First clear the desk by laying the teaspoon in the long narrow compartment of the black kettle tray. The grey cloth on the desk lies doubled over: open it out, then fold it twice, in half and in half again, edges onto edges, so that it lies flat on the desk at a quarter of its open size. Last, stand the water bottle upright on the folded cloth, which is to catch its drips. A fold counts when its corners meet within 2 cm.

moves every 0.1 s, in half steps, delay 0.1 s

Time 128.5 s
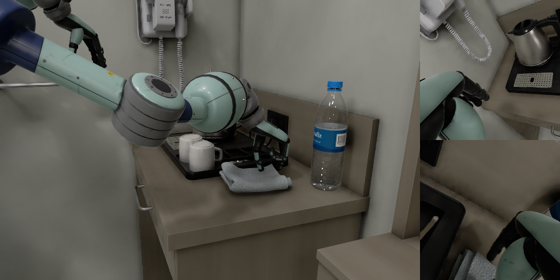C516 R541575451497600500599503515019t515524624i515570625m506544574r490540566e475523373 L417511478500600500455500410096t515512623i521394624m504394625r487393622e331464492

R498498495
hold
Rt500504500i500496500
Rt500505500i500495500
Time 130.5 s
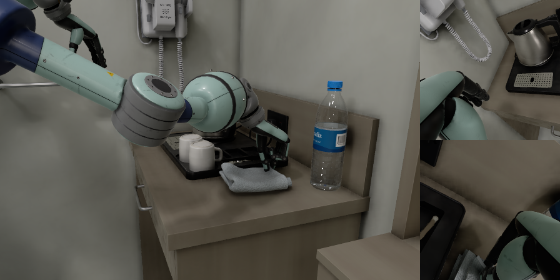C516 R541575451497600500599503515000t515539625i517553626m506544572r490540564e475523373 L417511478500600500455500410096t515512623i521394624m504394625r487393622e331464492

R495486496m500500497r500500497
R495490496m500500497
Rm500500497r500500497
Rm500500497r500501497
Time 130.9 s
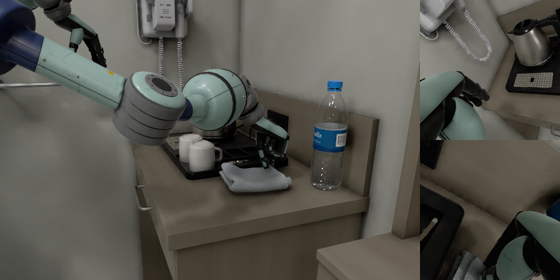C516 R541573451497600500599503515000t515539625i517553626m506544569r490540560e475523372 L417511478500600500455500410096t515512623i521394624m504394625r487393622e331464492

Rm500500497
Rm500500497r500501498
Rm500500497r500501498
R498498499m500501498
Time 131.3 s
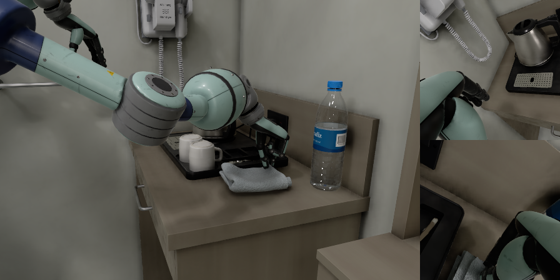C516 R541573451497600500599503515000t515539625i517553626m506544565r490541557e475523372 L417511478500600500455500410096t515512623i521394624m504394625r487393622e331464492

Rr500501499
Rr500501499
hold
hold
R497500507
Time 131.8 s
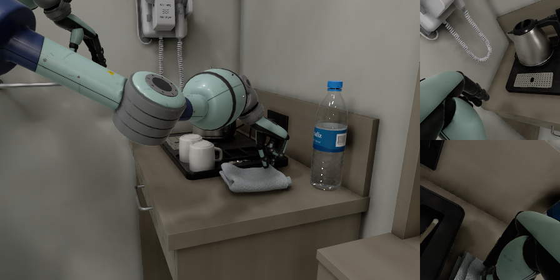C516 R541573451497600500599503515000t515539625i517553626m506545563r490543555e475523373 L417511478500600500455500410096t515512623i521394624m504394625r487393622e331464492

R494500517
R492500525
R493500523
R496500513
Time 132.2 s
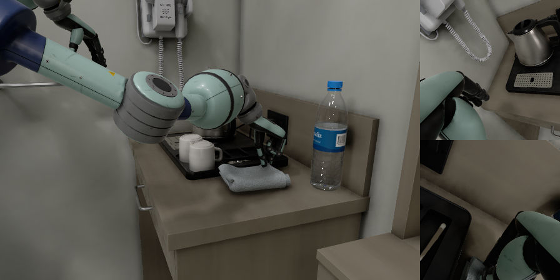C516 R540574456497600500599503515000t515539625i517553626m506545563r490543555e474523377 L417511478500600500455500410096t515512623i521394624m504394625r487393622e331464492

hold
hold
hold
hold
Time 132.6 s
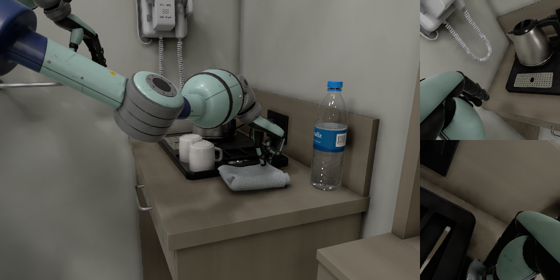C516 R540574457497600500599503515000t515539625i517553626m506545563r490543555e474523379 L417511478500600500455500410096t515512623i521394624m504394625r487393622e331464492

Rt501507497i501495498m500499502r500499503
Rt500496499i499506500m500500506r500499505
Rt500489499i498514500m500498508r500496507
Rt500488499i498514499m500499508r500498507
Rt500492500i499509499r500500505
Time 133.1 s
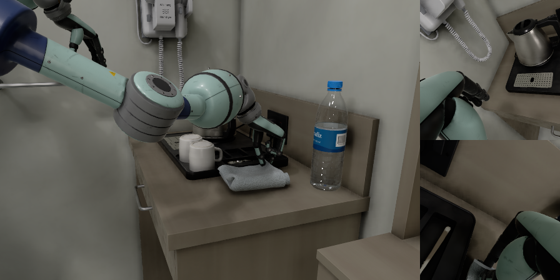C516 R540574457497600500599503515000t515537624i516556626m506544567r490541559e474523379 L417511478500600500455500410096t515512623i521394624m504394625r487393622e331464492

Ri500503500r500501503
hold
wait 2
R497494496
R500474496
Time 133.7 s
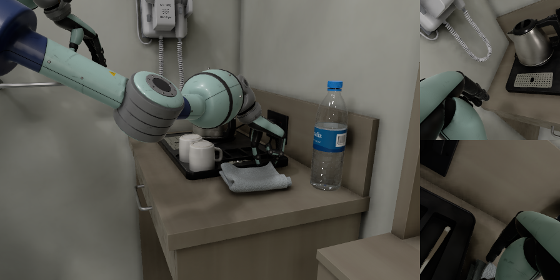C516 R540574457497600500599503515014t515526624i515567626m507543574r490540566e474523379 L417511478500600500455500410096t515512623i521394624m504394625r487393622e331464492

R501452494
R502444483501494498500
R500450469501488498500
R500456445501480498500
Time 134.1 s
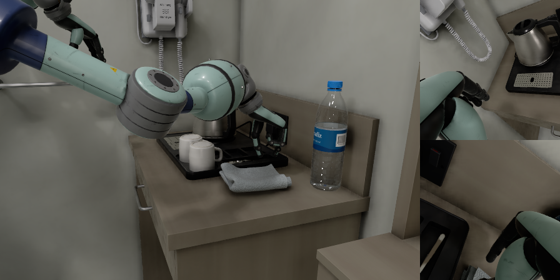C516 R541566456498600500598502517014t515526624i515567626m507543574r490540566e476521377 L417511478500600500455500410096t515512623i521394624m504394625r487393622e331464492

R499462433501474498500e518476435
R498478450501480498500
hold
R497498496
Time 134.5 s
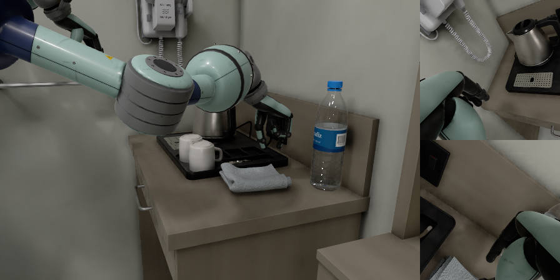C516 R541559446500600500595500531014t515526624i515567626m507543574r490540566e479516361 L417511478500600500455500410096t515512623i521394624m504394625r487393622e331464492

hold
hold
Rt500496501i500506501m499500505r500500501
Rt500485502i500518502m499502520r500498513
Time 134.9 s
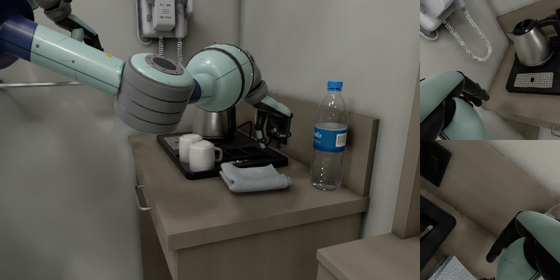C516 R541559446500600500594500533014t515526624i515567626m507543574r490540566e479516361 L417511479500600500456500410096t515512623i521394624m504394625r487393622e331464492

Rt500472501i501526501m498522542r499507537
Rt500468498i503529498m497555544r497544552
Rt500477497i506520497m498552527r498561539
Rm500531506r499550515
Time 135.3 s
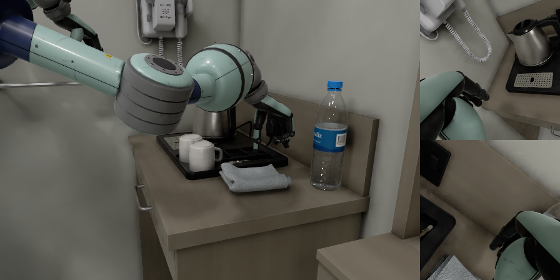C516 R541558446500600500595500533067t515499626i516595627m504567619r489551608e479516361 L417511478500600500455500410096t515512623i521394624m504394625r487393622e331464492

Rm501517499r500526500
Rr500512498
Rm500506500
R500498491505504498500i500502499
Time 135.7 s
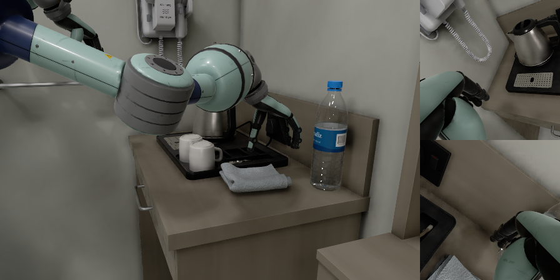C516 R541559446500600500595500533096t515488623i521604625m504605625r488604622e479516361 L417511478500600500455500410096t515512623i521394624m504394625r487393622e331464492

R503494479521516493500
R505488467537528489500
R506484461544532488500
R506484461544532488500
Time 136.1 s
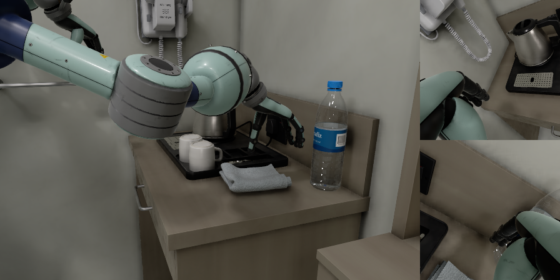C516 R542557444506599514597491522096t515488623i521602626m504606625r488606622e479516353 L417511479500600500455500410096t515512623i521394624m504394625r487393622e331464492

R508486461544534488500
R507488463544534488500
R506488465542534487500
R506488465542532487500
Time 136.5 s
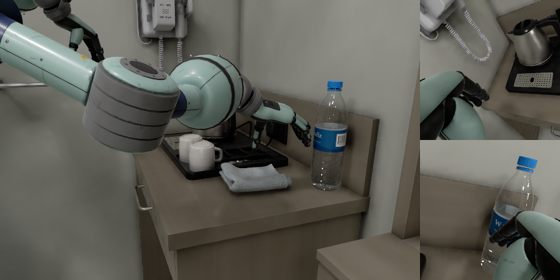C516 R544553438522589541597479493096t515488623i521601626m504606625r488606622e475517340 L417511478500600500455500410096t515512623i521394624m504394625r487393622e331464492

R506488465544532488500
R505490467544534488500e460568514
R504488469542534487500
R505488471542532487500
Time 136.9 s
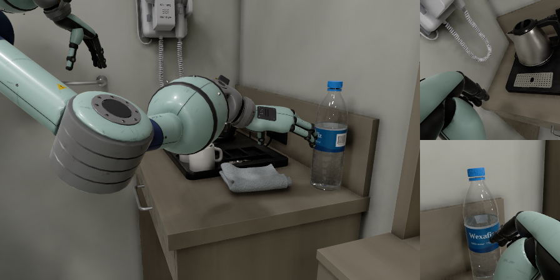C516 R546550432542570558590476463096t515488623i521601626m504606625r488606622e467527336 L417511478500600500455500410096t515512623i521394624m504394625r487393622e331464492

R505488471544532488500
R505488471543534485500e456566550
R506488474543534485500e461558559
R507488477543532485500e462552564
